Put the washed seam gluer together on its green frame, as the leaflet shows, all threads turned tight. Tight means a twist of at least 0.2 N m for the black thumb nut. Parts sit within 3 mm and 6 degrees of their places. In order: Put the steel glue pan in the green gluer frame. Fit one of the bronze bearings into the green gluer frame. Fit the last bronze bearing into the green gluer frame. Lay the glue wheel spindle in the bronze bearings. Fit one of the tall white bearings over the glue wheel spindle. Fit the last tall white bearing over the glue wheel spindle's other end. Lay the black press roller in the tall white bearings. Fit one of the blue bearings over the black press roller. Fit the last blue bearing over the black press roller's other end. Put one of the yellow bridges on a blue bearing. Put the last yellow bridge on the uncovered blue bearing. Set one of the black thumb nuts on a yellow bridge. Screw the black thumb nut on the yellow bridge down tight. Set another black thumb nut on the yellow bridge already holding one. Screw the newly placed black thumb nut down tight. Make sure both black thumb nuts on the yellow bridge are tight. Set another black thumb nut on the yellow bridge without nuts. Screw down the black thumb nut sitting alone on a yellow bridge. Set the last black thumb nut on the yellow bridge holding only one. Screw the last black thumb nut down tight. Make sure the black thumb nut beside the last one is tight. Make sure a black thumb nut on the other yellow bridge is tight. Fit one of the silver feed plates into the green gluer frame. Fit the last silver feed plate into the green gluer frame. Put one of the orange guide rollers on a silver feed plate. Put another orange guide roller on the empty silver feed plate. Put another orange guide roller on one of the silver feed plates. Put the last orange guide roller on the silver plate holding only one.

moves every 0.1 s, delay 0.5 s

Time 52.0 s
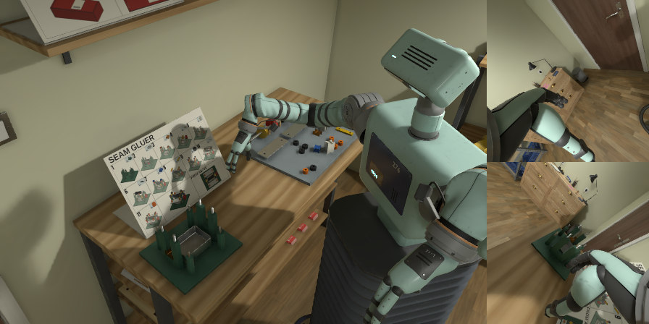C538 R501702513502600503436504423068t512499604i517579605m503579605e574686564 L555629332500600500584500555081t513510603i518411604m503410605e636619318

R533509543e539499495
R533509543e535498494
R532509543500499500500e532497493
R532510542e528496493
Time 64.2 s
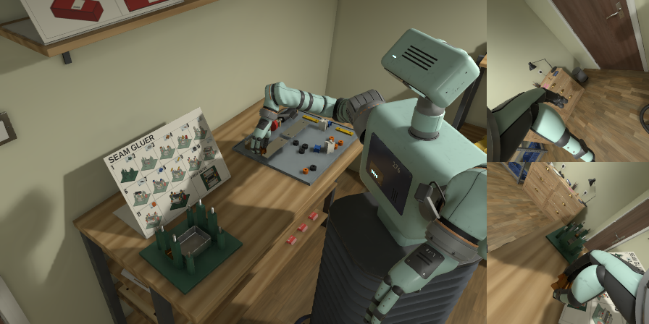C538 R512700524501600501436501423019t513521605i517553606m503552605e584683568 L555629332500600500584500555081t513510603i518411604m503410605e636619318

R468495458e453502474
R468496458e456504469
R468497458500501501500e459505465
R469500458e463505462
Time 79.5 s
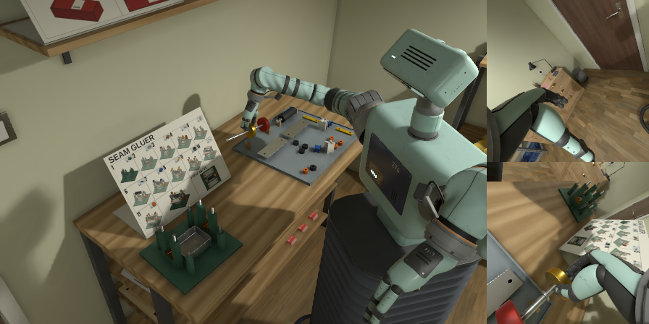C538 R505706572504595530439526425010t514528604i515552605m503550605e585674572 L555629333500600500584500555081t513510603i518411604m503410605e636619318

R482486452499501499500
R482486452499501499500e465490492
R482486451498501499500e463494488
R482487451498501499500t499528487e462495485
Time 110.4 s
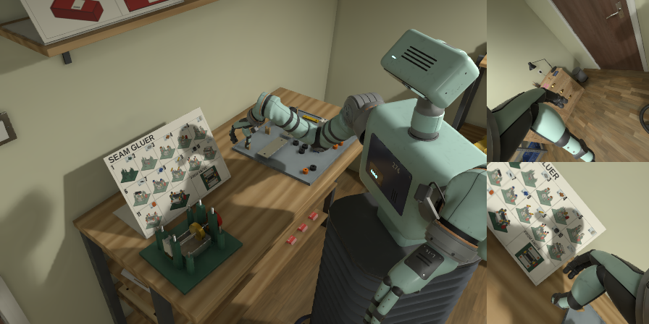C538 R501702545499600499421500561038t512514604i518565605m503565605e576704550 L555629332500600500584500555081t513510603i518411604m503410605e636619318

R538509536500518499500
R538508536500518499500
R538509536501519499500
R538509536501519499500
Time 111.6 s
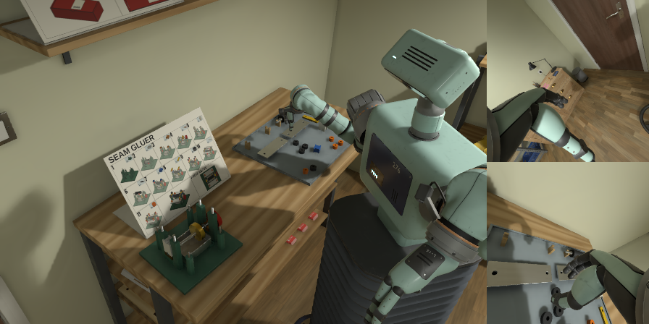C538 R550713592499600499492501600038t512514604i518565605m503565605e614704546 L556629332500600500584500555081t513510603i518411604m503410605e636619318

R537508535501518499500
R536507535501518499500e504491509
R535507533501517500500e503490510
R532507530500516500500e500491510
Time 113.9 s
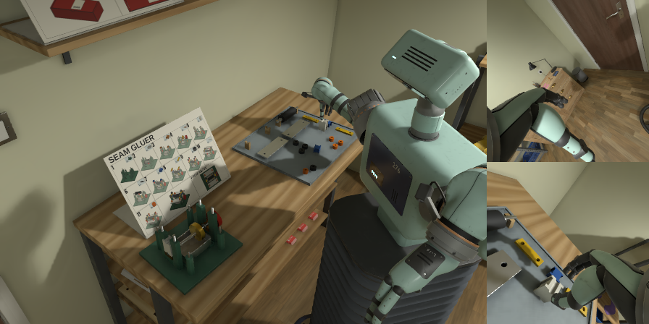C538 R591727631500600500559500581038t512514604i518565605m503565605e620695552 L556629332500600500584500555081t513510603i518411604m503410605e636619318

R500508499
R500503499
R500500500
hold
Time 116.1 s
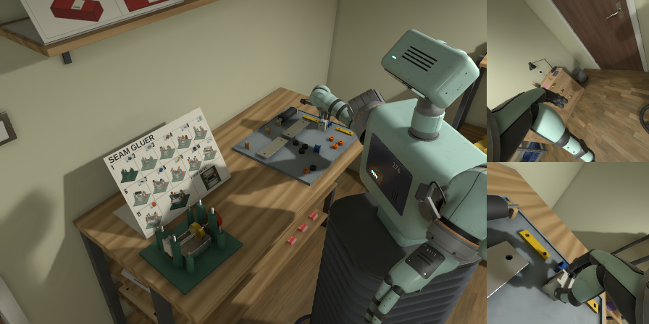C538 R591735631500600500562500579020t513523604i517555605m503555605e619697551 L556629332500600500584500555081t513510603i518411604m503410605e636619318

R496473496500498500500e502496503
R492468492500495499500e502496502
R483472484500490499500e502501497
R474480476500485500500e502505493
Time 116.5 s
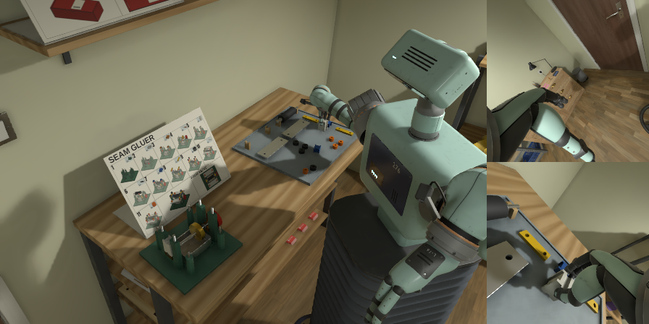C538 R591735631500600500562500579020t512523604i518555606m504555605e619697551 L556629332500600500584500555081t513510603i518411604m503410605e636619318

R470486472500483500500e502507492
R469488471499483500500e501506493
R469489471499482500500e500505495
R469490471499482500500e499504496
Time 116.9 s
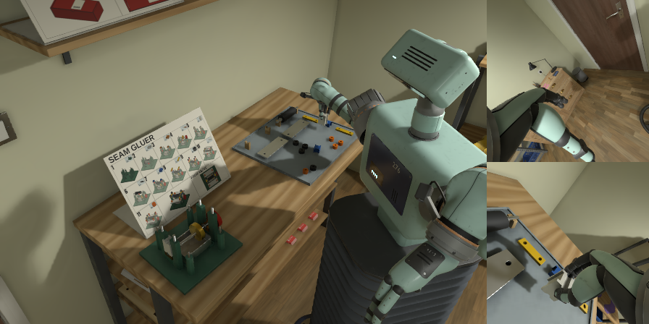C538 R588723629500600500557500582020t512523604i518555606m504555605e620696551 L556629332500600500584500555081t513510603i518411604m503410605e636619318

R469490471499482501500e498503497
R469489471499482501500
R469489472499482500500
R469489472499482500500
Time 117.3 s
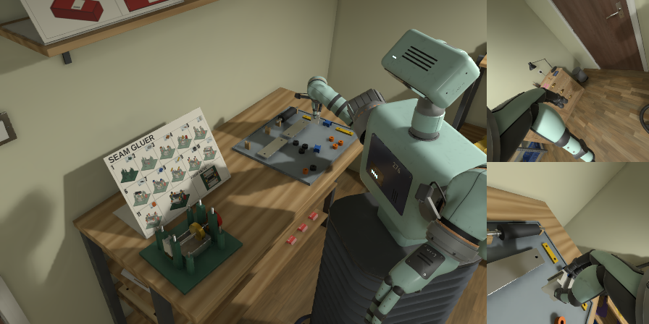C538 R575717616501600501534499594020t512523604i518555606m504555605e620699548 L556629332500600500584500555081t513510603i518411604m503410605e636619318

R468490471499482500500t503517495
R469490471500482500500
R469489472500482501500
R469489472499482501500
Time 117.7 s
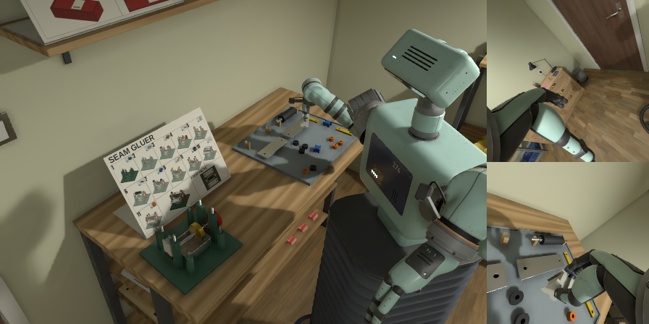C538 R562713604500600500507500600020t512523604i518555606m504555605e619700547 L556629332500600500584500555081t513510603i518411604m503410605e636619318

R469489472499482500500
R469489472499482500500
R470489471499482500500
R469489471499482501500
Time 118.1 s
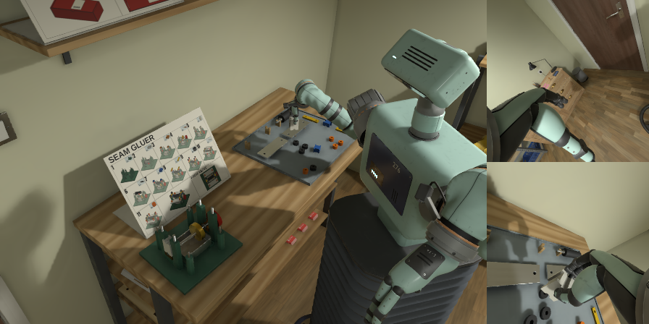C538 R548709591501600501480499598020t513522604i518555606m504555605e614701549 L556629332500600500584500555081t513510603i518411604m503410605e636619318

R469489472499482501500
R470489472500482500500
R470489472500482500500
R470488472499482501500
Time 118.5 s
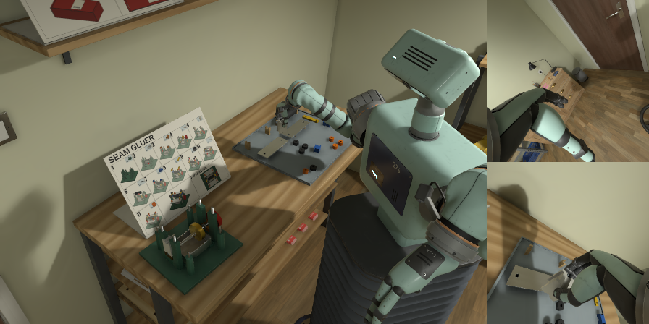C538 R536705580501600500457500590020t513522604i518555606m504555605e609700552 L556629332500600500584500555081t513510603i518411604m503410605e636619318

R470489472499482501500
R470489471499482500500e469496504
R471489470499482500500e468497501
R472490470499482501500e470496500
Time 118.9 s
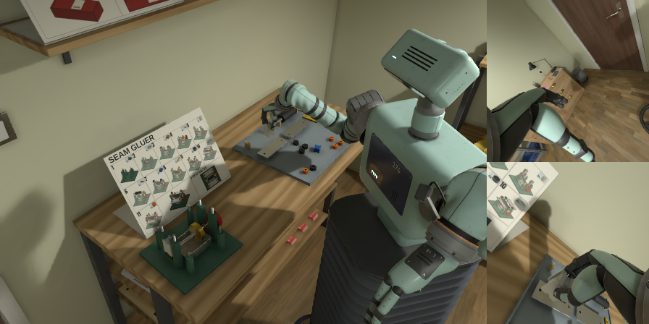C538 R521700566501600501431500573020t513522604i518555606m504555605e596697558 L556629332500600500584500555081t513510603i518411604m503410605e636619318

R474491470499482501500e471496498
R475491468499482501500e470497495
R476491468500483501500e470497493
R478492467500483500500e470498491
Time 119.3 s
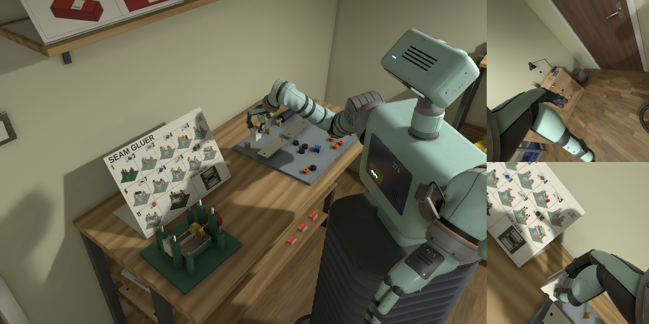C538 R508696553501600500414501551020t513522604i518555606m504555605e583695560 L555629332500600500584500555081t513510603i518411604m503410605e636619318

R479493466499482500500
R480493465499482501500
R482494464499482501500
R483495464499482500500e473501483
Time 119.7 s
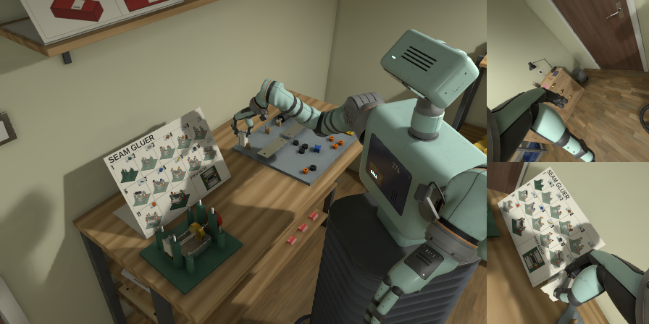C538 R498693541501600500404500529020t513522604i518555606m504555605e573693559 L555629332500600500584500555081t513510603i518411604m503410605e636619318

R484495463499482500500e474502481
R486496461499482501500t501517495i499488496m499494498e476501480
R488497460499482501500e477502479
R490497460499482501500e478502477
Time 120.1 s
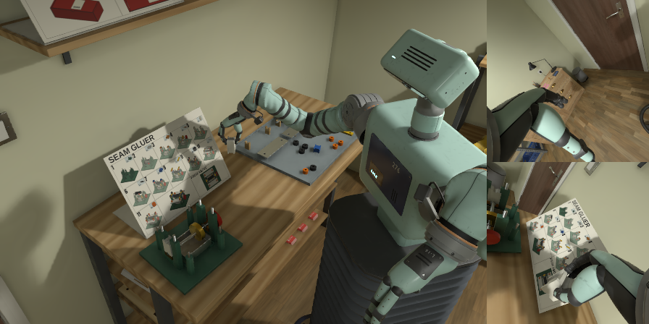C538 R487690523500600501400501499020t513522604i518555606m504555605e557692554 L555629332500600500584500555081t513510603i518411604m503410605e636619318

R490498460500482500500e479501476
R490498460500483500500e479500474
R491500459499483501500
R491502460499483501500
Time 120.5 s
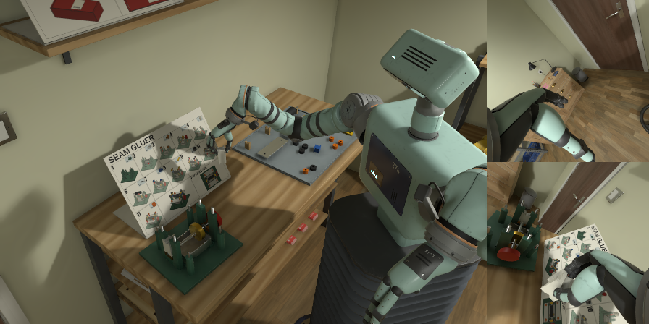C538 R480689509501600500403501475020t513522604i518555606m504555605e548692547 L555629332500600500584500555081t513510603i518411604m503410605e636619318

R491507463499483500500
R493514467499485500500e493508471
R495520477499490501500
R498522487500494501500
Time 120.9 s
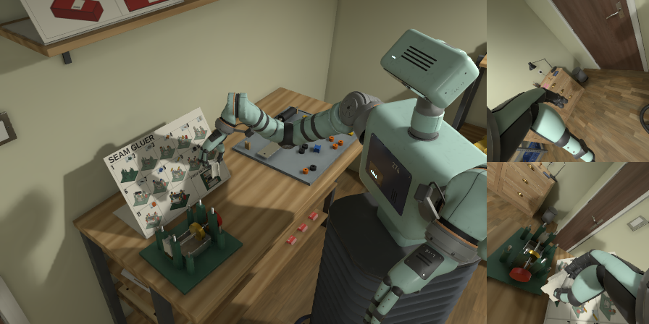C538 R475688490501600501414501450020t513522604i518555605m503555605e538692537 L555629332500600500584500555081t513510603i518411604m503410605e636619318

R500519495
R501513499
R501507501t500517495m501494498
hold
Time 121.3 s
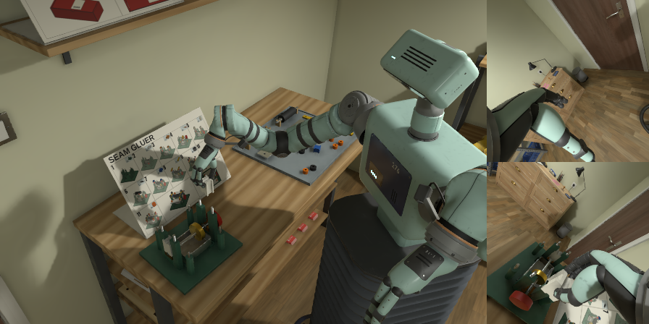C538 R471694472501600500431500428020t513522604i518555605m503555605e533695522 L555629332500600500584500555081t513510603i518411604m503410605e636619318

hold
hold
hold
hold
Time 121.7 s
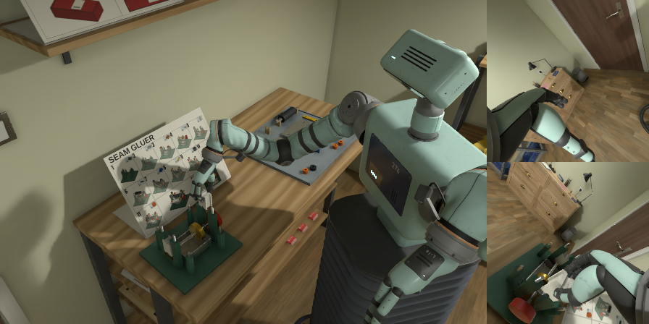C538 R470702469500600500433500426020t513522604i518555605m503555605e535698521 L555629332500600500584500555081t513510603i518411604m503410605e636619318

R502498502
hold
hold
R501498501
hold
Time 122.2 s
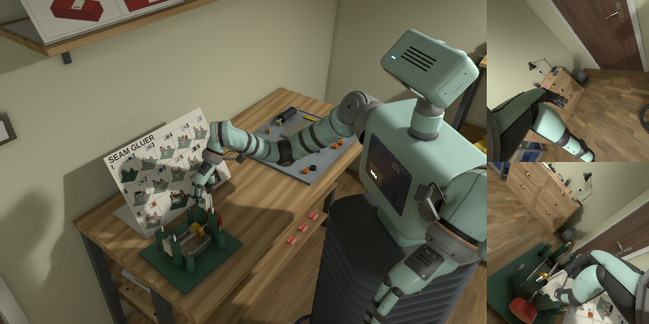C538 R470702469500600500433500426020t512522604i518554605m504555605e535698521 L555629332500600500584500555081t513510603i518411604m503410605e636619318

hold
hold
Rt503517495
hold
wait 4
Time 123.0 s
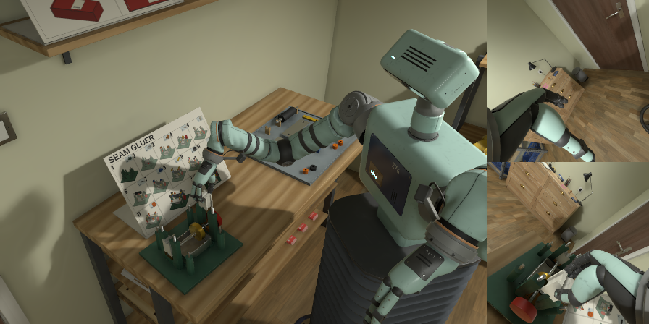C538 R471702470500600500433500426020t512522604i518554605m504555605e536698521 L555629332500600500584500555081t513510603i518411604m503410605e636619318

R501500501499500500500
R501502501
R501503500499500501500
R502503500
R502503501
R501503501
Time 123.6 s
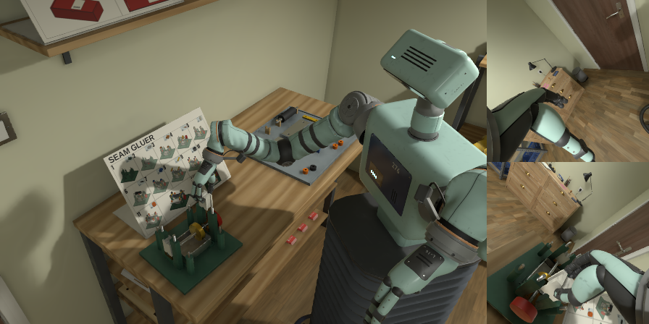C538 R471702470500600500433500426020t513522604i518554605m504555605e536698521 L555629332500600500584500555081t513510603i518411604m503410605e636619318

R501503501
R501503501
R501502501
hold
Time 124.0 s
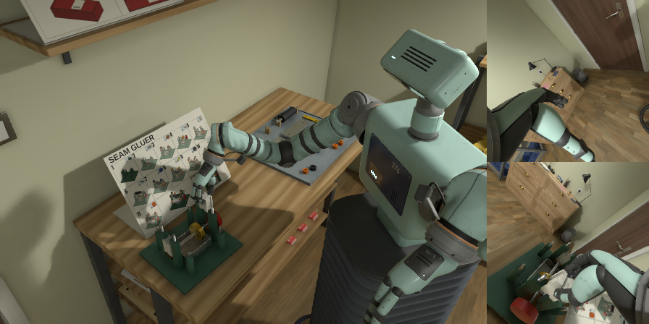C538 R471704469499600499433499426020t513522604i518554605m504555605e537699521 L555629332500600500584500555081t513510603i518411604m503410605e636619318

R501499501
hold
hold
R501503501
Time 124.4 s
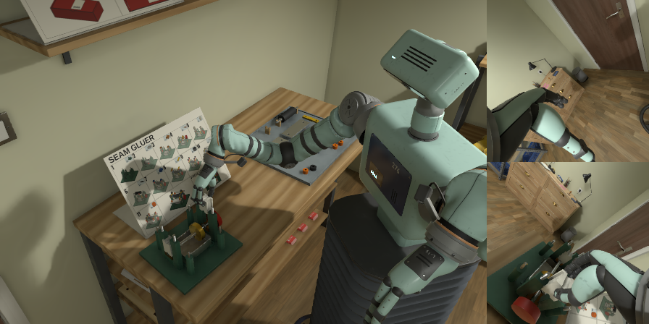C538 R471706469499600499433499426020t513522604i518554605m504555605e538700521 L555629332500600500584500555081t513510603i518411604m503410605e636619318

R501509501e505506495
R501515501
R501519501
R501519501
R501518501
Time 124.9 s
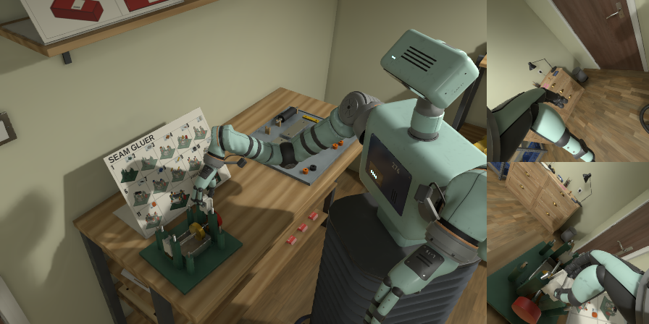C538 R471707469499600499433499426020t513522604i518554605m504555605e538701521 L555629332500600500584500555081t513510603i518411604m503410605e636619318

R501515501
R501511501
R501507501
R501505501t501513497i499491497m500495498
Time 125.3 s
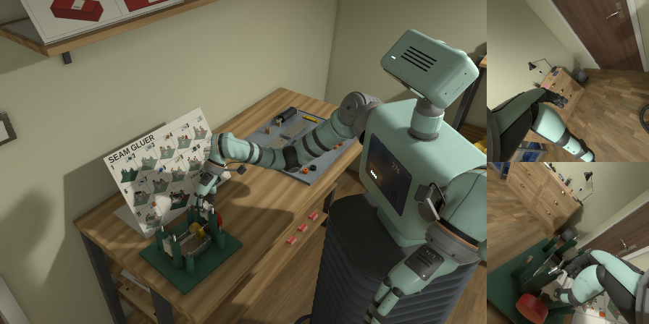C538 R471715469499600499433499426020t512522604i518554605m504555605e542704519 L555629332500600500584500555081t513510603i518411604m503410605e636619318

Rt500504499i500497499m500498499
Rt500499500i500501500m500501500
Rt500499500i500501500m500501500
Rt500498500i500502500m500502500
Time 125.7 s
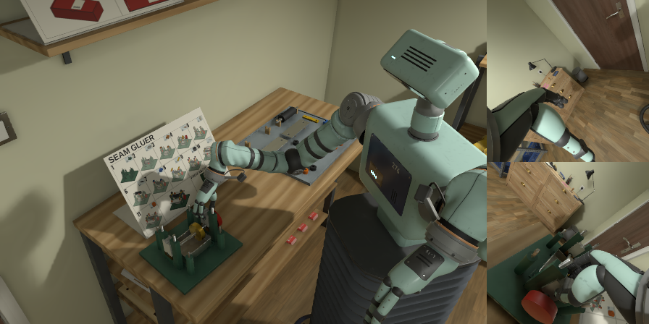C538 R471721469499600499433499426020t512522604i518554605m504555605e544706519 L555629332500600500584500555081t513510603i518411604m503410605e636619318

Rt500498500i500502500m500502500
Rt500495500i500506500m500506500
Ri500506500m500506500
Rt501496500
Rt501498500
hold
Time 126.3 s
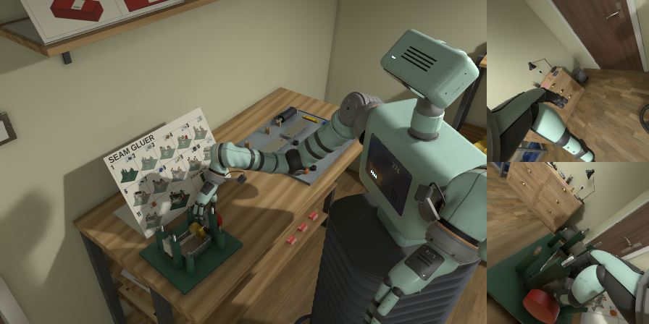C538 R471722469499600499433499426025t512520604i518557606m503557605e545706519 L555629332500600500584500555081t513510603i518411604m503410605e636619318

hold
hold
hold
R501491501
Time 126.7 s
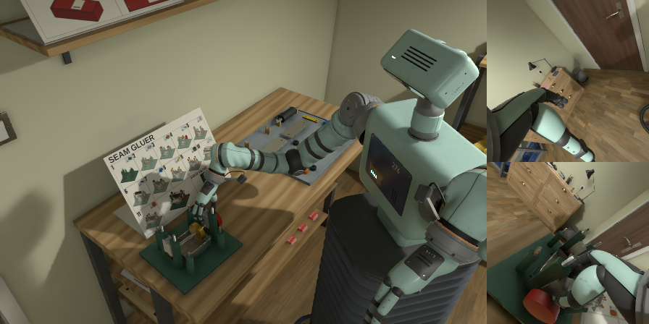C538 R471722469499600499433499426036t513515604i518563606m503564606e545706519 L555629332500600500584500555081t513510603i518411604m503410605e636619318

R501481501t500498500i500502500m500502500
R501471501t500492500i500508500m500508500e489492500
R501462502t500491500i500509500m500509500e486489502
R505458511500502501500e487486511
R510459522500505501500t500497500e493486520
R516472535499508500500e506493527
R521487546498510500500e520501533
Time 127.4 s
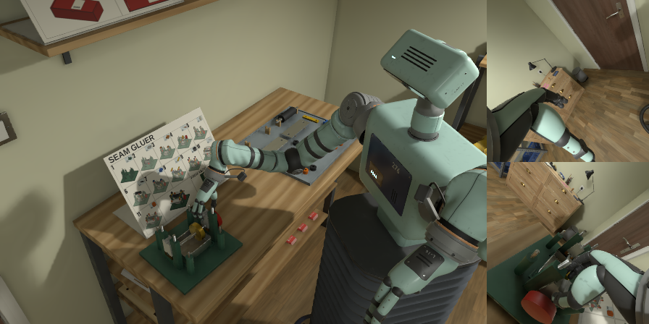C538 R471716469499600499433499426038t513514604i518565606m503565606e542704519 L555629332500600500584500555081t513510603i518411604m503410605e636619318

R523496550499511501500e529505534
R523499551499511501500e533505531
R523500551499511500500e535504528
R523501551500512500500e537504525
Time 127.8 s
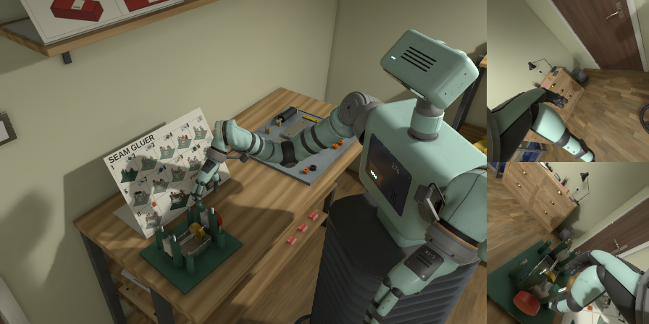C538 R473701474498600499430498428053t513506604i518572606m503573606e539700524 L555629332500600500584500555081t513510603i518411604m503410605e636619318

R523502551500512501500e538504521
R523503551500512501500e539504517
R523504550500512501500e539504513
R524505550500512501500e538504509
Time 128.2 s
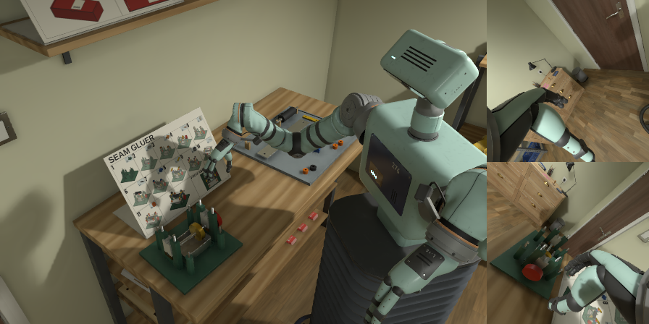C538 R483697498496600497419495442054t513506604i518573606m503573606e554701541 L555629332500600500584500555081t513510603i518411604m503410605e636619318

R524506551500511501500e536505504
R523507551500511501500e534504501
R523508550500512501500e531504499
R523508550500512501500e528504497
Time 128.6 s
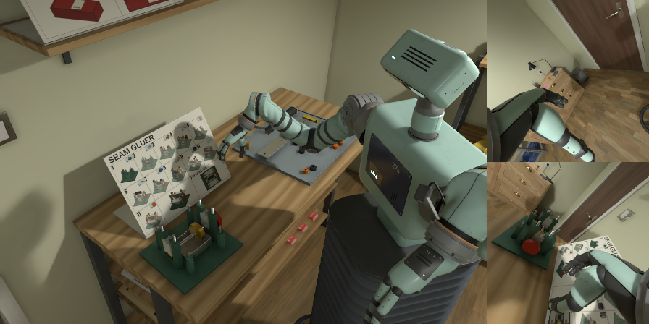C538 R493699520493600497410493458054t513506604i518573606m503573606e571703548 L555629332500600500584500555081t513510603i518411604m503410605e636619318

R523509550500512501500e525504495
R523509550501512501500e521503495
R523510550501512501500e517503495
R523510550501512500500e513502495
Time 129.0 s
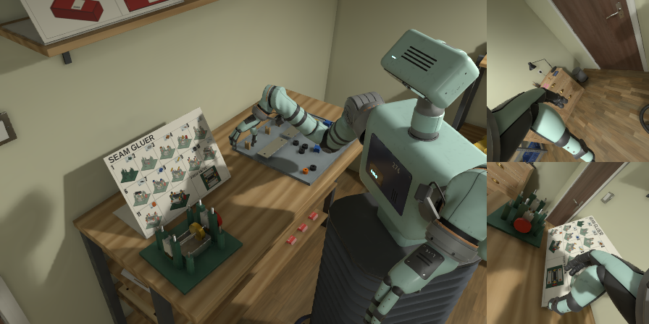C538 R503701542491600497404490474054t513506604i518573606m503573606e586706549 L555629332500600500584500555081t513510603i518411604m503410605e636619318

R523510551501512501500e510501497
R524510550501512501500e508500498
R524510549500513501500e506500500
R523510550501513501500e503498501
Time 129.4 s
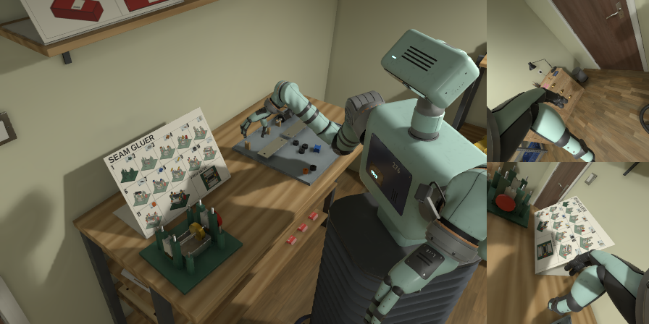C538 R512705563488599499401488491054t513506604i518573606m503573606e595707547 L556629332500600500584500555081t513510603i518411604m503410605e636619318

R523510550501512501500e500497503
R523510550501512501500e498496505
R523510549501512501500e497495507
R523510549502512501500e497494509
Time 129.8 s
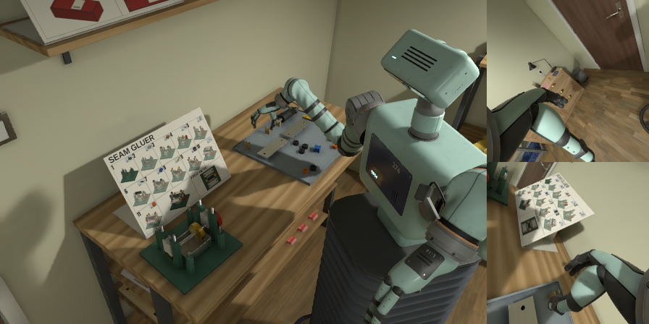C538 R522710585486599501401486509054t513506604i518573606m503573606e599707546 L556629332500600500584500555081t513510603i518411604m503410605e636619318

R523510549502512501500e496492511
R523510549502512500500e495489514
R523510549502512500500e494486516
R523510549502512501500e494484517
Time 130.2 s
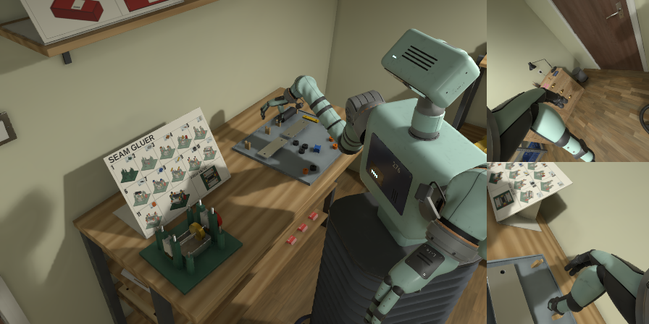C538 R532714607484599503405484526054t513506604i518573606m503573606e598705549 L556629332500600500584500555081t513510603i518411604m503410605e636619318

R522509546502512501500e494481518
R521508542502511500500e494479518
R518509535502509500500
R514510527501508499500
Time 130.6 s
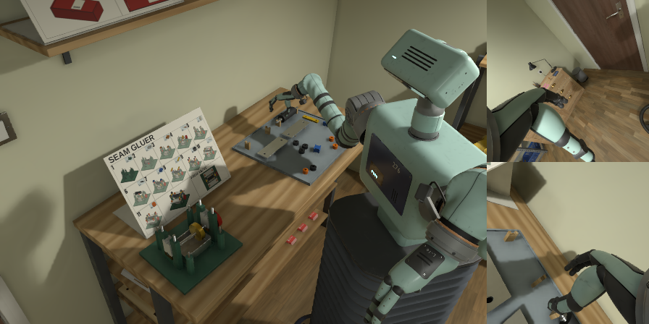C538 R541719629483598507411482542054t513506604i518573606m503573606e596700555 L556629332500600500584500555081t513510603i518411604m503410605e636619318

R508511516501505499500
R504511506
R502507501
hold
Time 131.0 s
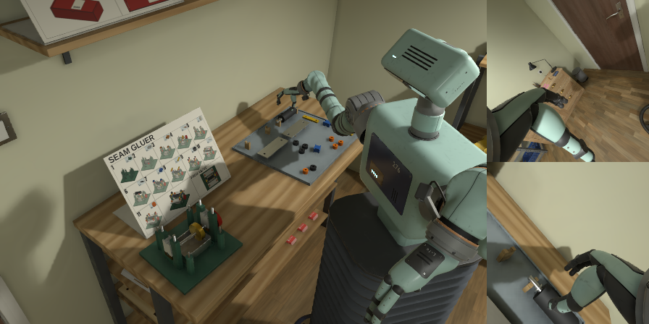C538 R549722646483598510418480554054t513506604i518573606m503573606e594693562 L556629333500600500584500555081t513510603i518411604m503410605e636619318

hold
hold
hold
hold
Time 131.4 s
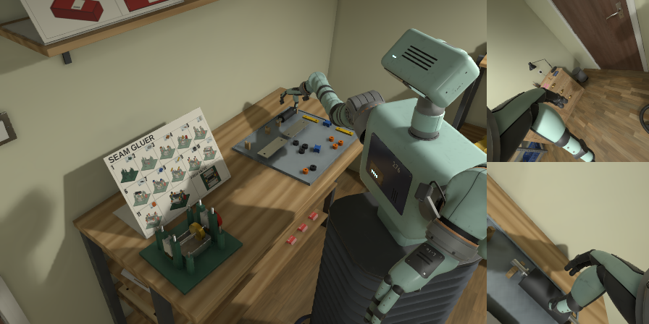C538 R552728654483598512422479559054t513506604i518573606m503573606e591687566 L556629333500600500584500555081t513510603i518411604m503410605e636619318

R500498499
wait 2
R500503499500501500500
R500508499
R499511500
R499512500
R500512500
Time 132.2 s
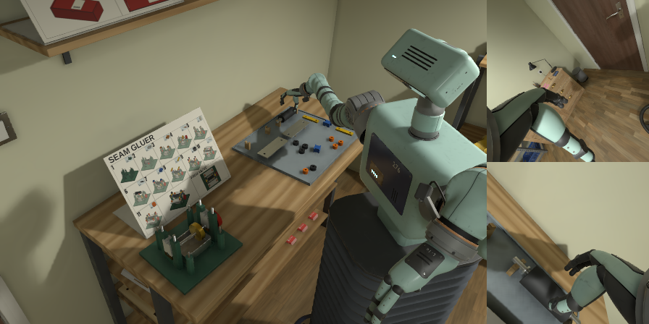C538 R552728654484598512422480559054t513506604i518573606m503573606e592688566 L556629333500600500584500555081t513510603i518411604m503410605e636619318

R500512499
R500509499500501500500
R500506499
R500503499
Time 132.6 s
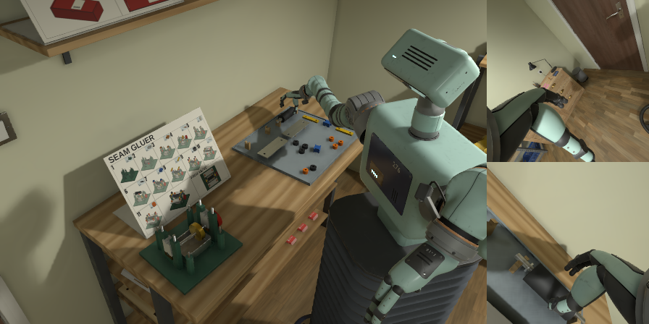C538 R552733654484598512423480560054t513506604i518573606m503573606e590687566 L556629332500600500584500555081t513510603i518411604m503410605e636619318

hold
hold
Rt500503500i500498500m500497500
Rt500506500i500496500m500495500
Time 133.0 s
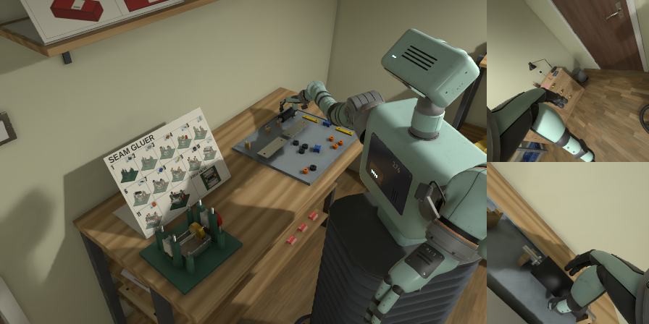C538 R552738654484598512423479561054t513506604i518573606m503573606e589687566 L556629333500600500584500555081t513510603i518411604m503410605e636619318

Ri500496500m500495500
Rt500505500i500495500m500495500
Rt500504500i500495500m500495500
Rt500504500i500495500m500494500
Rt500504500i500495500m500494500
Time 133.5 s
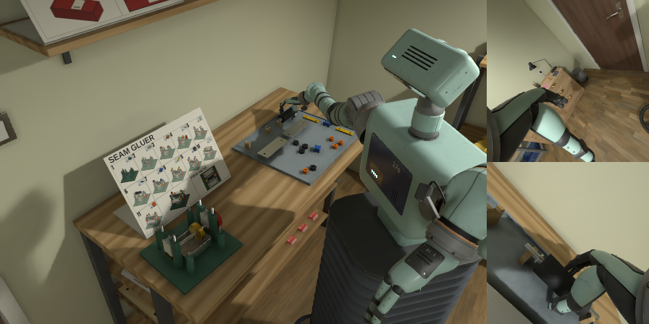C538 R552739654484598512423480561051t513507604i518572606m503571606e589687566 L556629332500600500584500555081t513510603i518411604m503410605e636619318

Rt500504500i500494500m500494500
Rt500499500i500497500m500500499
Rt500507499i499495499m500497499
Rt501516497i499490498m500494498
